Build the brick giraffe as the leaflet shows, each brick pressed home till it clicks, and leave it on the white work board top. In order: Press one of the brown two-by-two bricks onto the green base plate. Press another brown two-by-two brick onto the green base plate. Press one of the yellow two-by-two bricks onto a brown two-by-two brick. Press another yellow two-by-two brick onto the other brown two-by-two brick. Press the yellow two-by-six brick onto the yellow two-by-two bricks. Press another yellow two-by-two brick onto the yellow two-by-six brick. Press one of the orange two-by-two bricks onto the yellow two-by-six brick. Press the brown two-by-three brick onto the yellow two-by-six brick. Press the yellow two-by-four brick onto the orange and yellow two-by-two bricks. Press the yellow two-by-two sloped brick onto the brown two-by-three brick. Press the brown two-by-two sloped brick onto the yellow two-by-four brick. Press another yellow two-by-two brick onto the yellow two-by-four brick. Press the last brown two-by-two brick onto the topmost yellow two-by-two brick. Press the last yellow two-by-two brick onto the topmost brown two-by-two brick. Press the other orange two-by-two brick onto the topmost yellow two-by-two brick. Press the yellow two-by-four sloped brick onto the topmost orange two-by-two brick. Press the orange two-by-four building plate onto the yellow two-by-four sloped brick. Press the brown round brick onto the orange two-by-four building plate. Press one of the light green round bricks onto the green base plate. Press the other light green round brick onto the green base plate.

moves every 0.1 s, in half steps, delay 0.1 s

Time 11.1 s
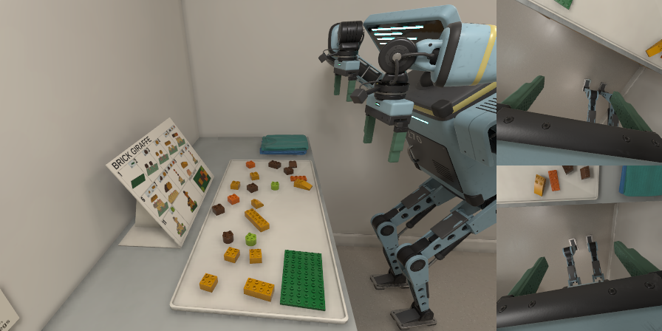C526 R592554498500600500493500600110e607522569 L584565397500600499492501600110e654517367

hold
B501501499
B504504498
B508509496
B512514495
B516518493
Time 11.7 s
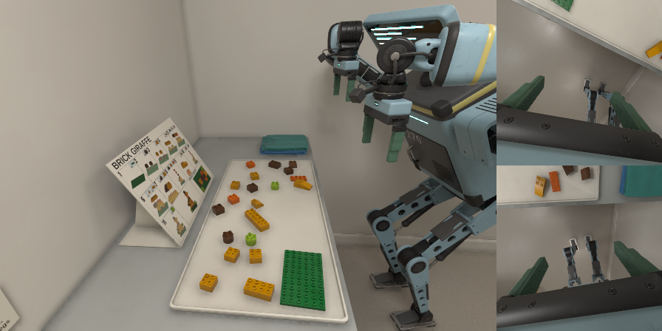C526 R591554497500600500493500600110e606522568 L582564396500600499493501600110e652517365

B520522491
B523525489
B526528488
B528531487
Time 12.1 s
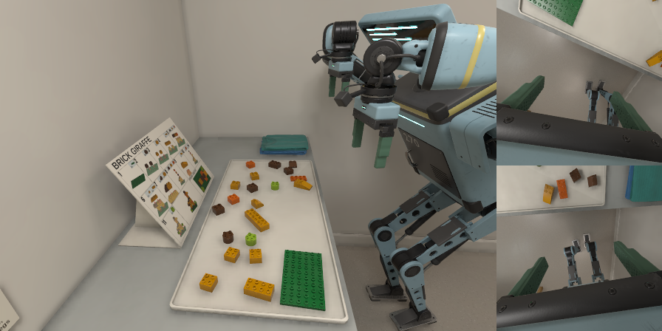C526 R583554490500600500496500600110e600522560 L572565389500600499496501600110e641517357

B530533486
B531535485
B533536484
B534537484
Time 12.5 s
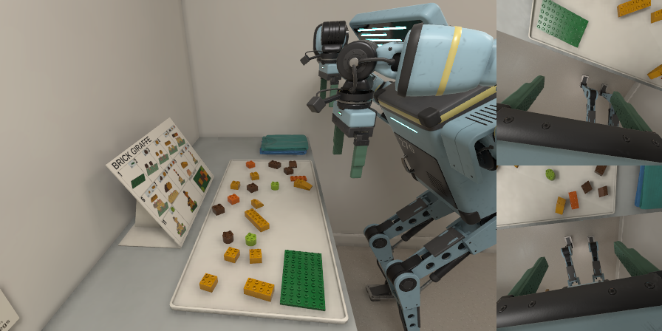C526 R571554479500600500500500600110e591522549 L556565379500600499500501600110e623517344

B534537484
B533537485
B532535485
B531534485
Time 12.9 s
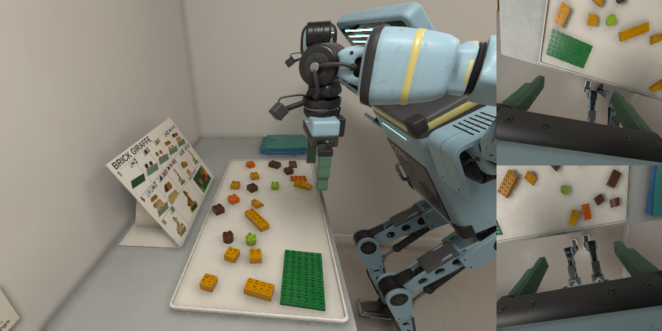C526 R557554468500600500505500600110e581522537 L537565369500600499505501600110e603517331

B529532486
B527530488
B525527489
B522524490
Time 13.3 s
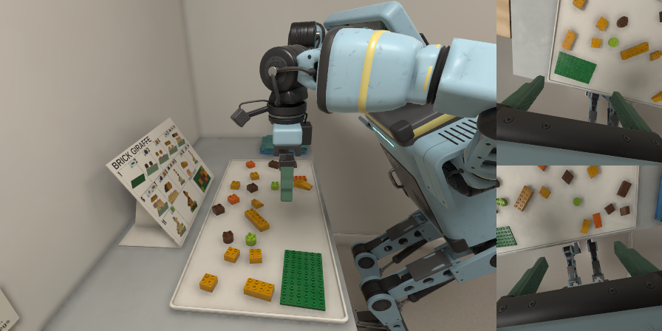C526 R544554459500600501509499600110e571522527 L520565361500600499509501600110e584517320

B518520491
B514516493
B510511495
B506507497
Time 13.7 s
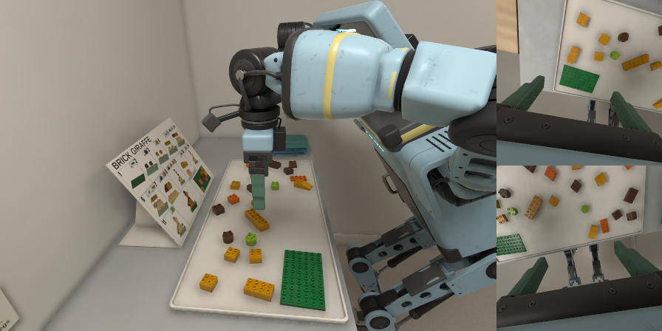C526 R536554453500600501512499599110e565522521 L509565356500600499512501599110e572517314

hold
hold
hold
hold
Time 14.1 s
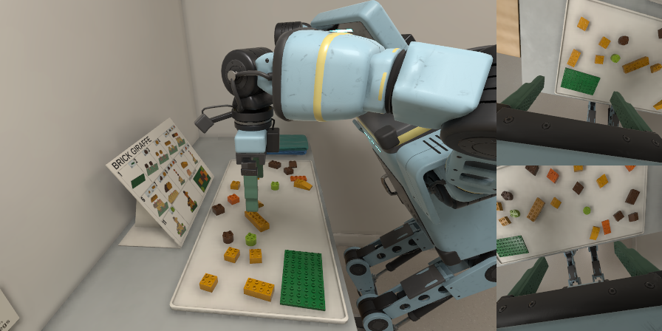C526 R535554453500600501512499599110e563522520 L507565355500600499512501599110e570517312

L500500496
L501498492500498500500
L503496486500496502500
L504496482498494502500
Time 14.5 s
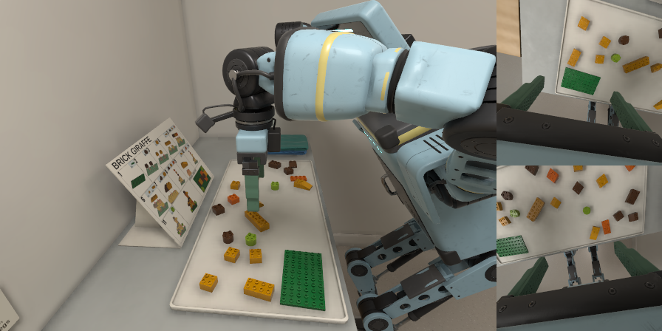C526 R535554453500600501512499599110e563522520 L507564354499600499511501599110e571517311

L507496477498494502500e517494494
L507494473500494502500e521494490
L510492467500492502500e524498486
L512494461498490502500e526498485
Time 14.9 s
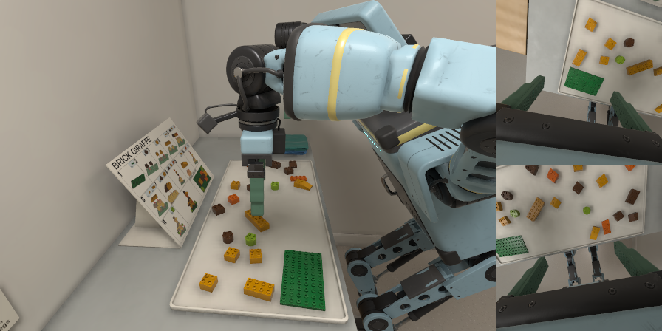C526 R535554453500600500512500599110e563522520 L508563350498600499507502600110e574516310

L514494459498488502500e530498483
L517494456500488504500e532500479
L519494454500486504500e537504478
L521496452500486502500e537506478
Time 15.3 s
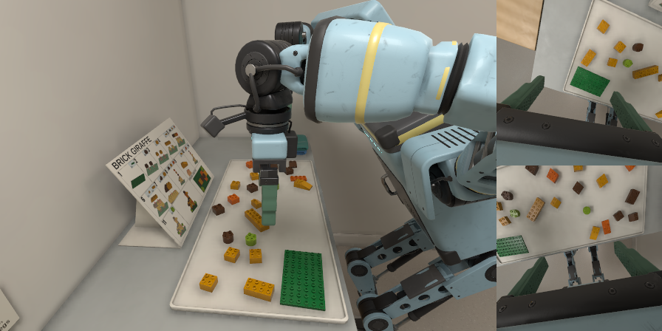C526 R535554453500600500512500599110e563522520 L512562340496600498497502600110e583517304

L523498450500486502500e539508478
L526500448502486502500e541510476
L528504449504484500500e541514474
L530508449504484500500e541518474
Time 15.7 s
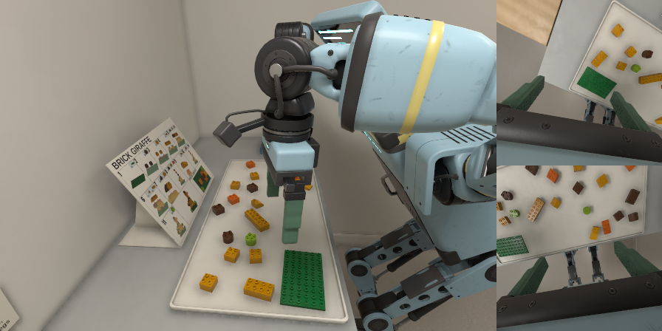C526 R535554453500600500512500599110e563522520 L517562330494600498488501599110e589518301

L531512453504486500500e543520474
L533516455506486501500e543526472
L533520459506486501500e539530474
L532526463506488499500e537534474
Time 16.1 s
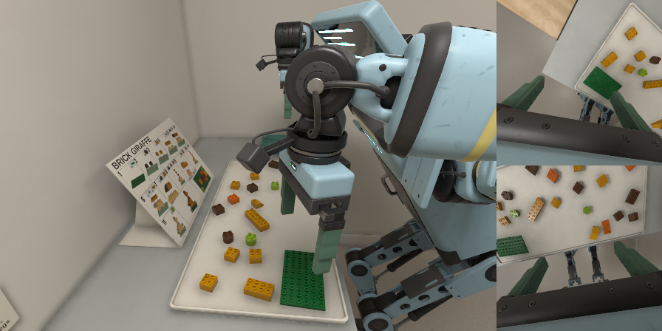C526 R535554453500600500512500599110e563522520 L523564320493600502477497597110e598523294

L531530471508490499500e535536476
L529532477510490499500
L528534483510492497500
L525536489510494497500
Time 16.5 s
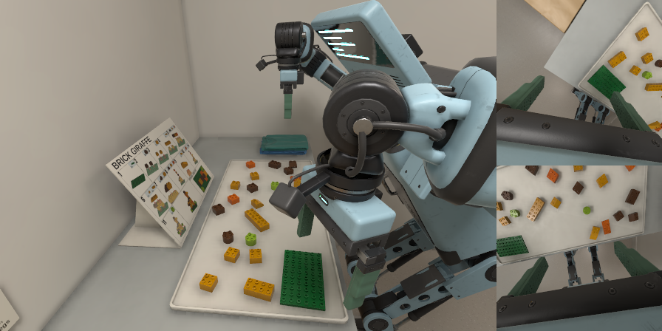C526 R535554453500600500512500599110e563522520 L530571313493599508468491594110e606532289

L521540496510496497500e516548480
L518540504510498497500e508552481
L515540512510500497500e504552484
L510540517510502497500e500550486
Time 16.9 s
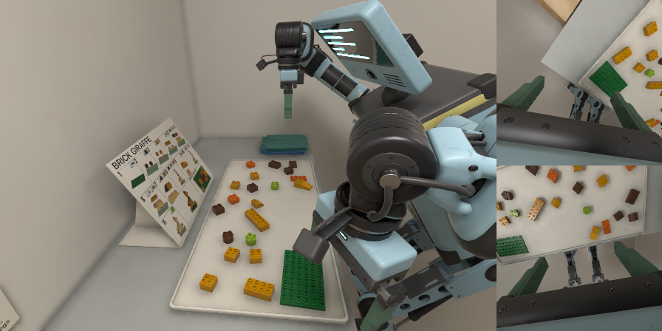C526 R535554452500600500512500599110e563522520 L535579312495599516465483592110e610542284

L507538525510504497500e495550487
L505536529508506497500e487548491
L502534534508508497500e483546492
L500530538506510497500e481540494
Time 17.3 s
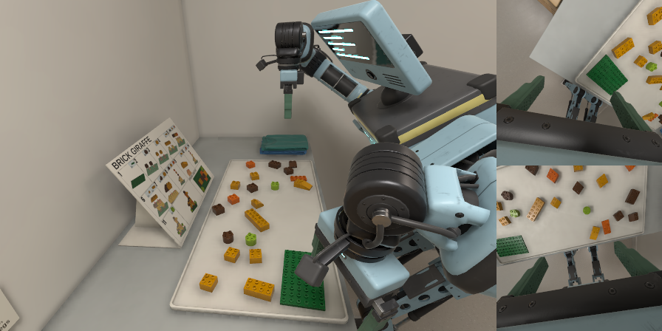C526 R535554453500600500512500599110e563522520 L536588317497597523467477592110e609553282

L500526540504510496500e472536497
L497522542504512498500e470532499
L497518544504512500500e472528499
L497516546502512500500e466522502
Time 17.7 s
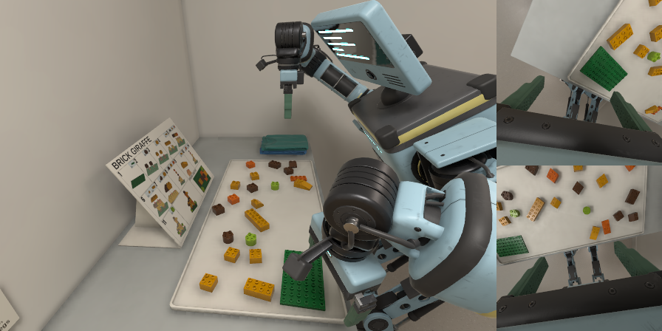C526 R535554453500600501512500599110e563522520 L536594327501596527476474593110e602562281

L497512544498514500500e463516504
L497510542496514500500e463514506
L500508540496514500500e465510506
L500504538496514502500e467508507
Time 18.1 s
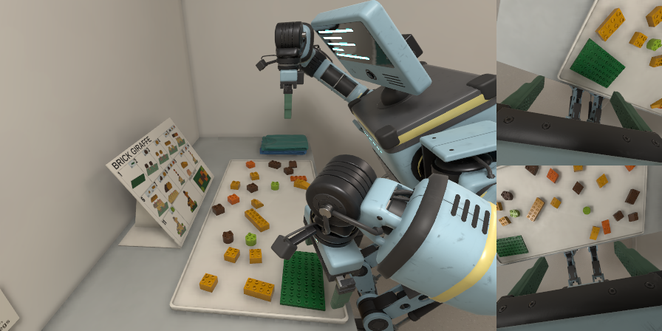C526 R535554453500600501512499599110e563522519 L535596335503597526484475595110e596565282

L500502536496514504500e467504507
Re502498502 L501502532494514501500e469494509
Re504498500 L501500528492512501500e471488509
L499498528490512503500e469488511
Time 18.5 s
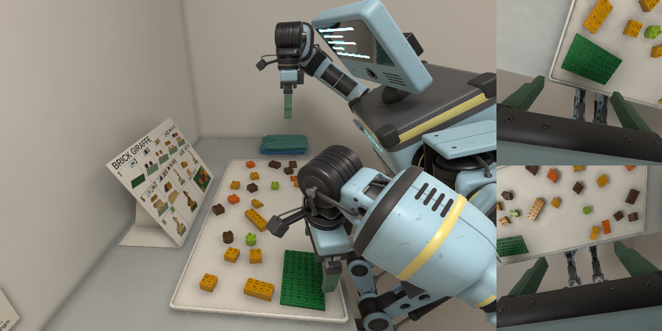C526 R535554453500600501512499599110e564521520 L535597343505598521495479598110e588565284

L501496528487514505500e468484513
Re502496500 L502496522490512503500e475482509
Re496506500 L502498516492508503500e481484508
L503496512492506503500e485484508
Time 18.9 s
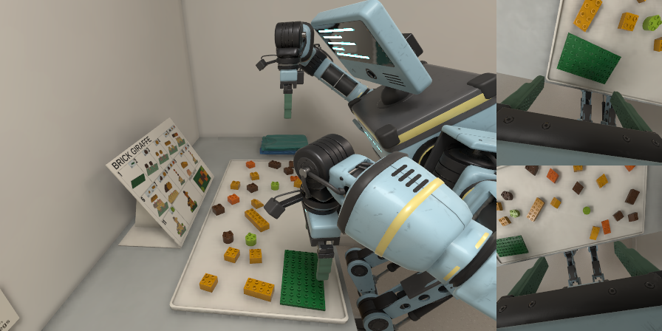C526 R535554453500600501512499599110e564521520 L535597348504599514503486599110e583563285

L503496512492506503500e485482508
L503496510492506503500e487484507
L501496506492506503500e487488507
L502498504494506501500
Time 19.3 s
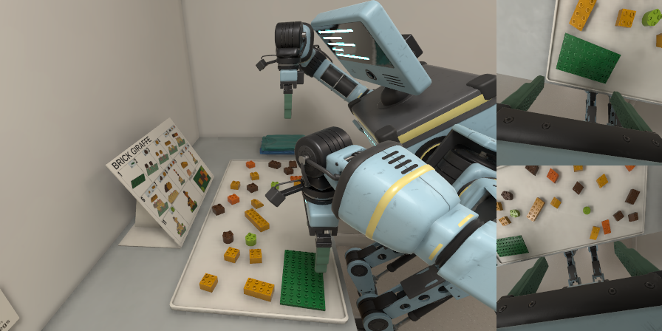C526 R535554453500600500512500599110e563522519 L536596351502600506508494599110e579558287

L502498504494504501500e493484505
L502498504494502501500
L500496504496502502500
L500498502498502502500
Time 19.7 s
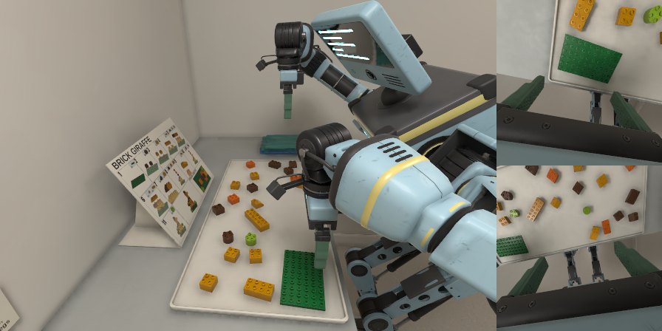C526 R535554453500600501512499599110e563522519 L536595352501600501511499599110e578556288

L500500500498502502500
L502500500
hold
hold
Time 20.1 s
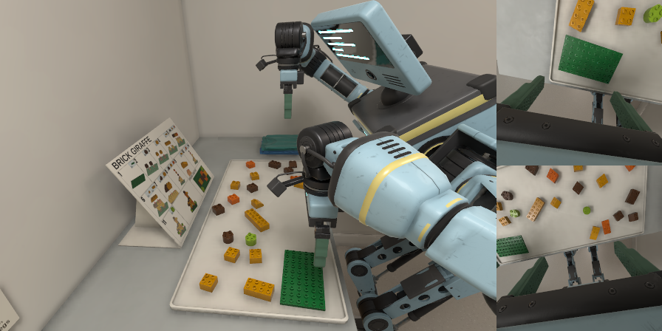C526 R535554452500600501512499599110e563522519 L536595352500600500512500599110e578556288

hold
R489520509500508500460 L484504520500506500460
R478544522500520500460 L463510544500514500460
R462572538498532500460 L440518574500524500460e420468554
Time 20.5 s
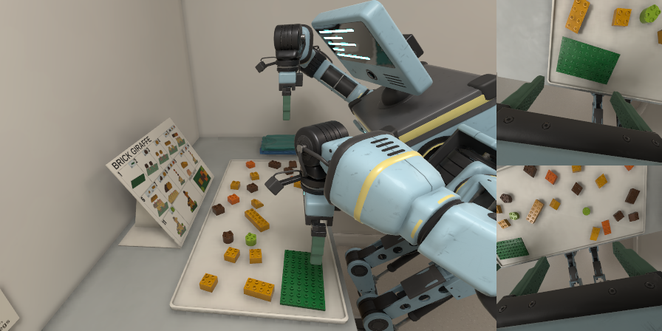C526 R533556454500600501517499599099e563523520 L534596355500600500515500599103e576555289

R452594549498542500460 L423522594500532500460e401464576
R446606555500548500467 L416526606500536500463e398474588
R444610556500550500500 L414526607500536500500e401486600
R444610556500550500500 L414526607502536502500e412494603
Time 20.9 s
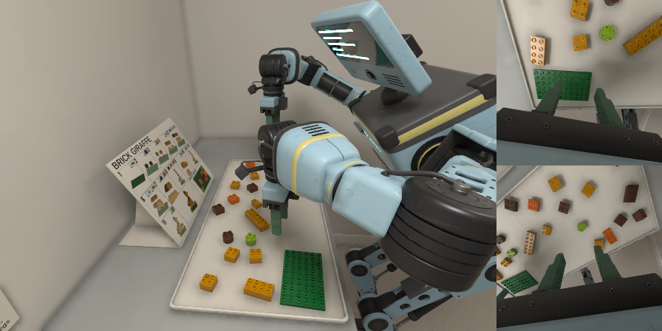C526 R523577464500600500547500588044e562532528 L518600375501600500538500592046e556549304

R446610557500550502500 L412526609502536502500e422502608
R448606555502548502500 L412526609502536502500e429510617
R450600551502544500500 L412526609502538502500e439518622
R461576540500534500500 L412524607502538502500e450522625
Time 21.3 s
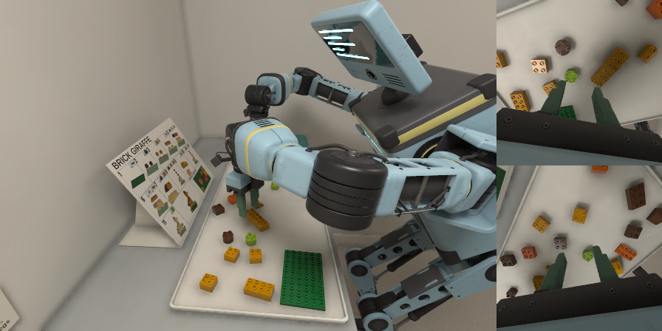C526 R511601476500600500576499565044e560543534 L499606399501600500562500579045e538549329

R475550527500524502500 L414524605500536502500e462526633
R487524513 L423522594500532504500e474526626
L433520581502528502500e487528617
R500498500500500500500 L445522566502522502500e497524604
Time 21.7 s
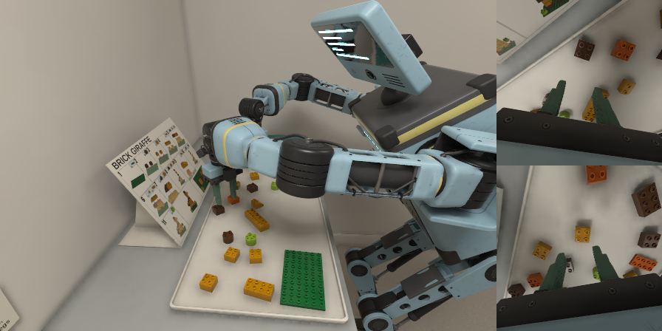C526 R506610481500600500585500553044e559549535 L480611422501600500581499558045e528556363

R500498500 L463534542500514502500
L482538522500508502500
R500500498 L491524505
hold
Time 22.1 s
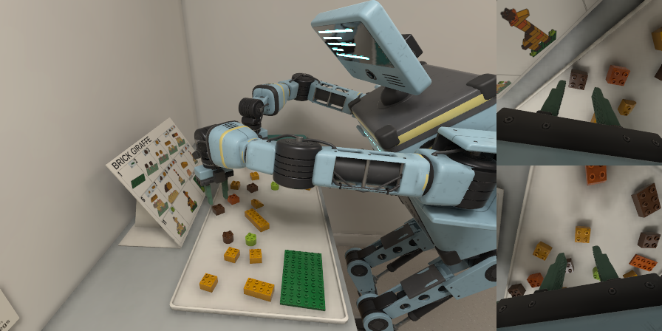C526 R506610481500600500585500553044e559549535 L475618429501600500585499552045e529561374

hold
hold
L498520500500498502500
L496540500500496502500
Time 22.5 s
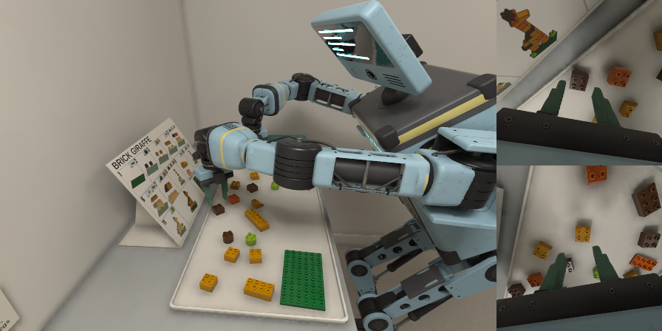C526 R506610481500600500585500553044e559549535 L474618429500600500585500552045e529561374

L498542500500496500500
L498530500
L500518500
hold
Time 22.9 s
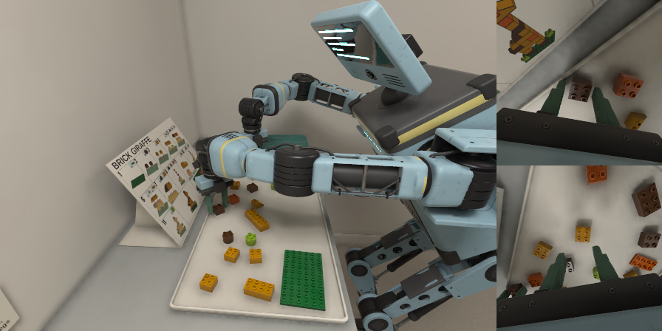C526 R506610481500600500585500553044e559549535 L474626428500600500584500554045e528565374

L500500500
L500500500500500500475
hold
hold
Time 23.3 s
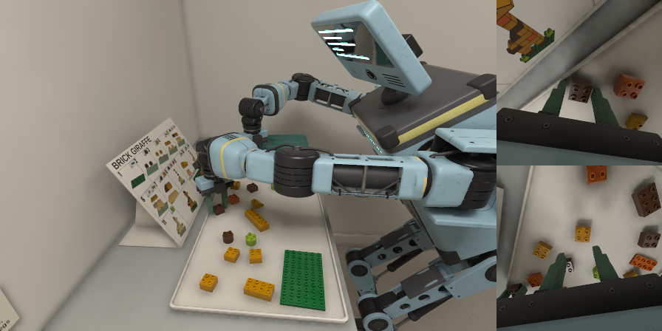C526 R506610481500600500585500553044e559549535 L474626428500600500584501554035e528565374

hold
hold
hold
L500476498
L505452494500502500500
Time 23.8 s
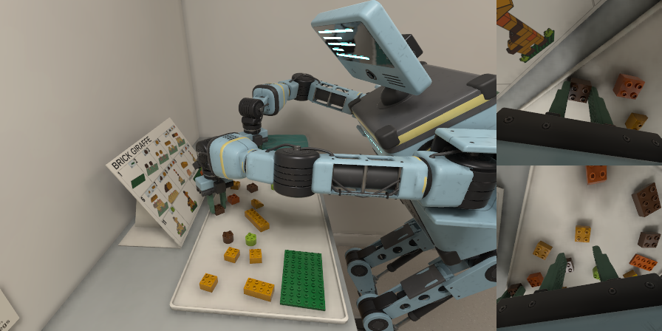C526 R506610481500600500585500553044e559549535 L474625428500600500584500554031e528565374

L522450468500510500500e498464445
L543462440500516498500e500460405
L557476418502522498500
L568490407500526498500
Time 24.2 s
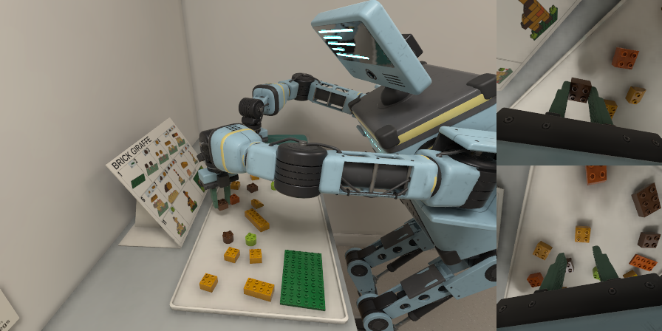C526 R506610481500600500585500553044e559549535 L480616420499600500588501547031e528558363

L573496399500528498500
L578498396500530498500
L578500394500530498500e549492379
L578500396500530498500
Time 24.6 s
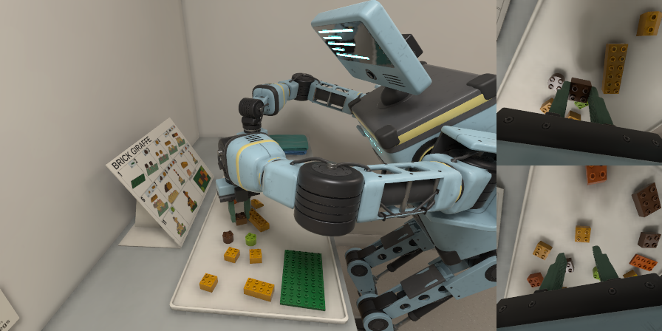C526 R506610481500600500585500553044e559549535 L496615398499600500596501527031e534556334

L578500394498530498500
L576498394498530500500
L576498394500530500500
L578500394500530498500
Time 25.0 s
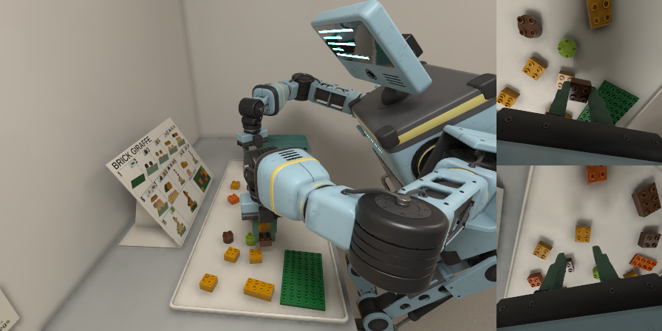C526 R506610481500600500585500553044e559549535 L515615372499600500600501502031e553557305

L575502397500530498500e602516416
L571504403500528498500e604520427
L552516427498520498500e580522450
L528536461498510500500e543518476
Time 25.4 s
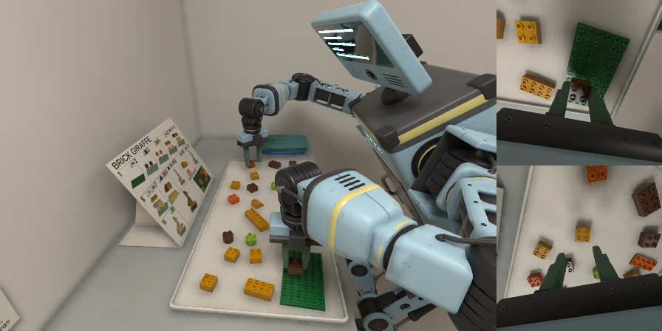C526 R506610481500600500585500553044e559549535 L528616354500600501599501484031e570561292

L509534487
L502516498
L500504500
hold
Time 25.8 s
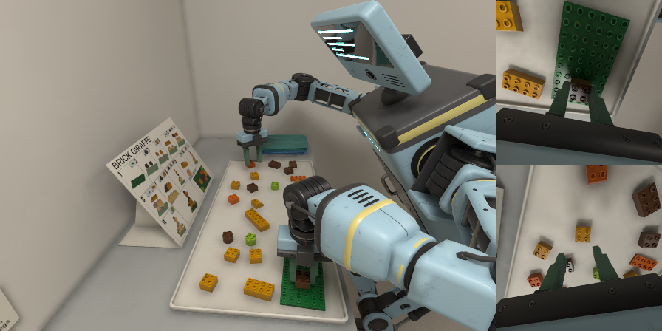C526 R506610481500600500585500553044e559549535 L530621351500600500598500481031e576563288

hold
hold
hold
L498500500
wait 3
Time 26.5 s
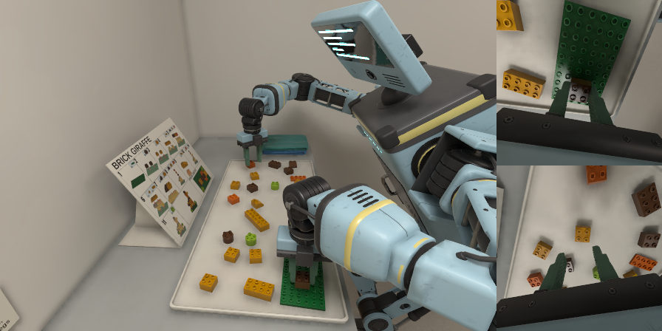C526 R506610481500600500585500553044e559549535 L530621351500600500598500481031e575563289

L500508502500502500500
L502514502
L502512502
L500508500
L500510500
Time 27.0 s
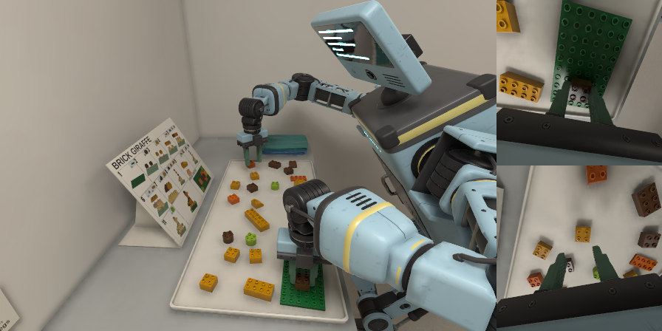C526 R506610481500600500585500553044e559549535 L530623351500600500598500481031e575564289

L500512500
L500518500
L500526500
L500528500
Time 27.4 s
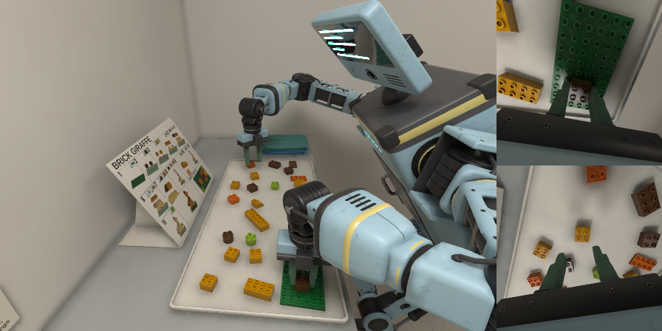C526 R506610481500600500585500553044e559549535 L530624351500600500598500480031e575564289

hold
hold
L500514500
L500502500
L502498500
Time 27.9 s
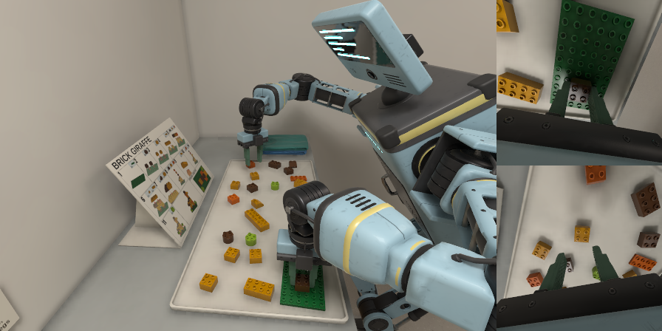C526 R506610481500600500585500553044e559549535 L530624351500600500598500481031e575564289

L502496500
L502502500
L500510500
L500518498
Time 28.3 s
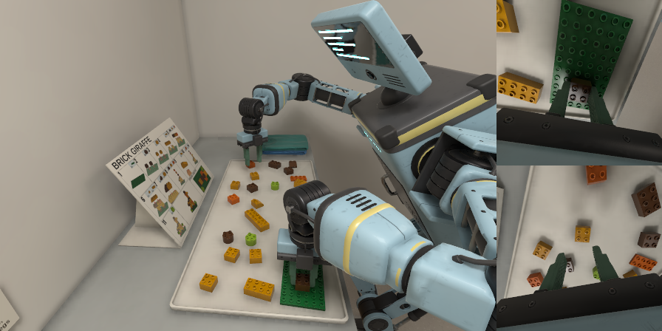C526 R506610481500600500585500553044e559549535 L530625351500600500598500480031e575564289

L500524498
L500522498
hold
hold
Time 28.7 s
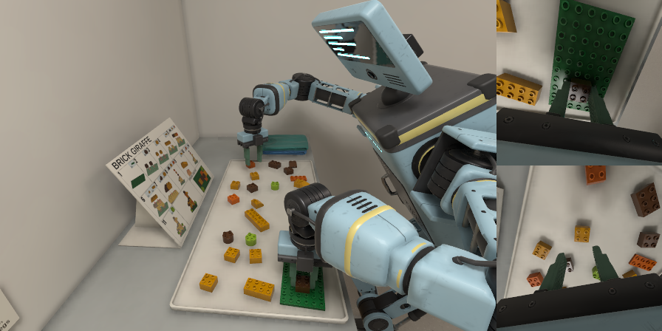C526 R506610481500600500585500553044e559549535 L530625351499600500598501480030e575565289

R512500515500506500500 L500510498
R528500535500512500500 L500498500
R548500559500518500500 L501480506
R566498578500524500500e570494574 L500462520500498498500
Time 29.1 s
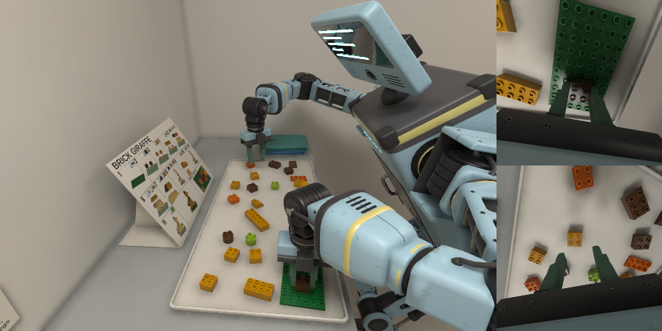C526 R510610486500600500588500548044e562549539 L530625351500600500598500481030e575565289

R575498589500528500500e582498577 L502470561500494498500e452476531
R571500584500526500500e583506569 L503488601500490500500e416472553
R553502566500520500500 L503498619500488500500e402478572
R535500544500514498500 L505502625500488500500e400478586
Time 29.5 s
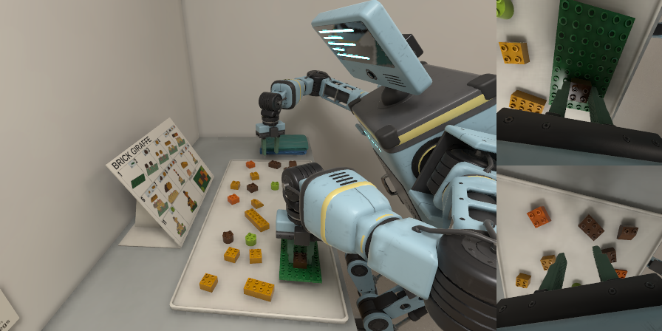C526 R526610504499600500595501530044e579549555 L531620367500600500599500486031e565560295

R518500522500508498500 L505502625502488500500e405484598
R505500507 L505502623502488498500e416484604
L503502625502488498500
L503502625500488500500
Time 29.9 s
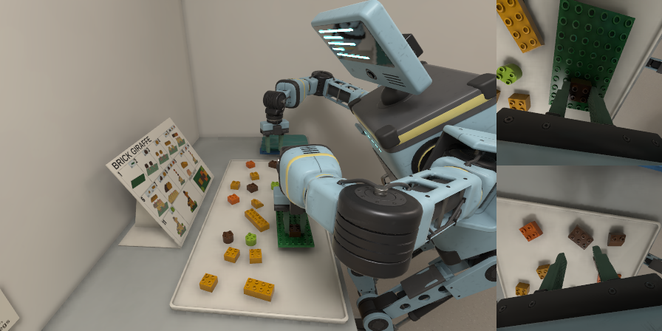C526 R529610508500600500597500525044e585550560 L532620394500600500600500495031e544556316

L505500625500488500500
L503502619502488500500e459496616
L503508599502490500500e473496598
L502514573502494502500
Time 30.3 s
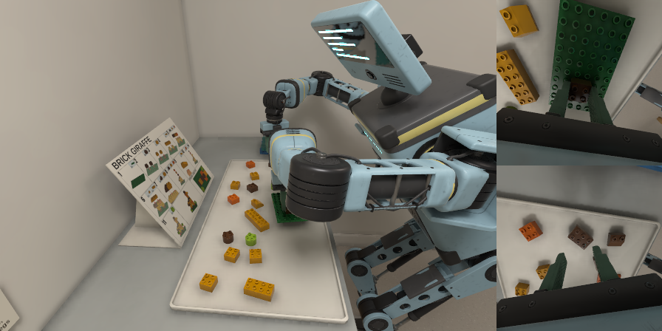C526 R529610508500600500597500525044e585550560 L532621421501600500600500504031e532555342

L500520536
L499522512500498500500
L498516500
hold
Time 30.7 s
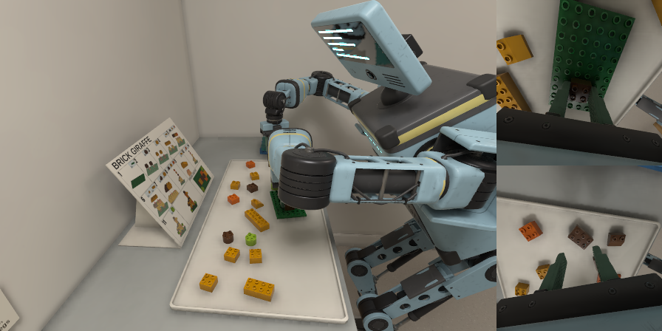C526 R529610508500600500597500525044e585550560 L532625428500600500600500507030e529558352

L500504498
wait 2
L500500500
L500500500500500500511
hold
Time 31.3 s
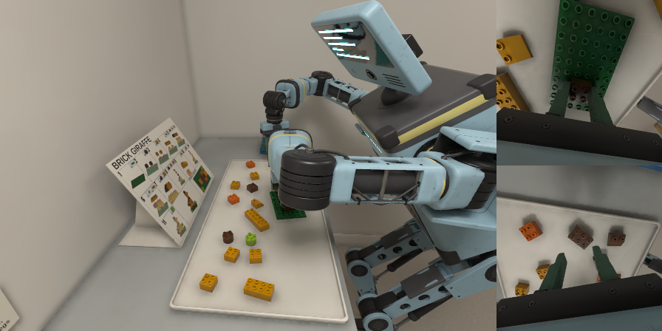C526 R529610508500600500597500525044e585550560 L532625428500600500600500507030e529558352

hold
hold
L500494500
L498472502
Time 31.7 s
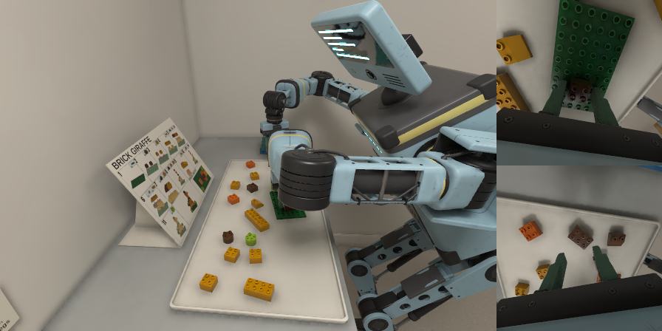C526 R529610508500600500597500525044e585550560 L532625428500600500600500507041e529557352

L489446511500496500500
L463432540500482498500
L438434572500470500503
L422452590498462500500e502474593
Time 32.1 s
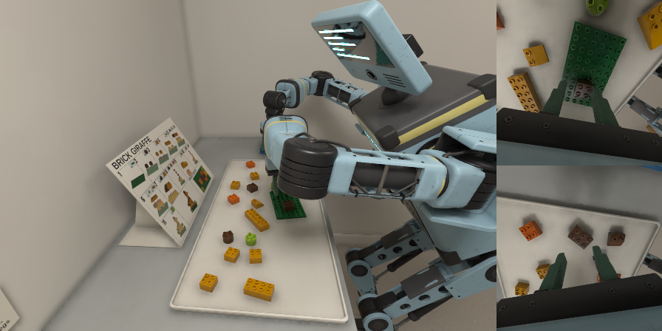C526 R529610508500600500597500525044e585550560 L527613434500600500599500516041e529553355

L415472595500460500500
L417498594500462500500
L427524585500464502500
L441540566500472502500
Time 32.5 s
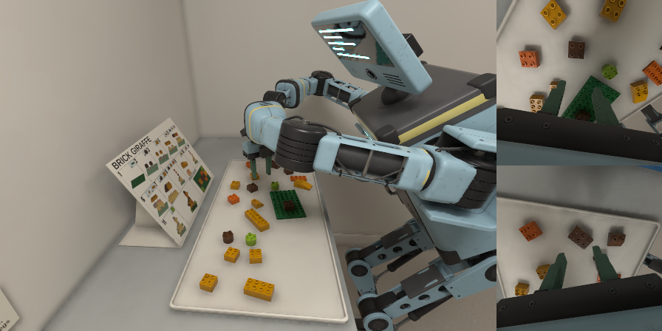C526 R529610508500600500597500525044e585550560 L508610456501600500589499546044e531553383

L464550538500484502500
L484542516502492502500
L493522505
hold
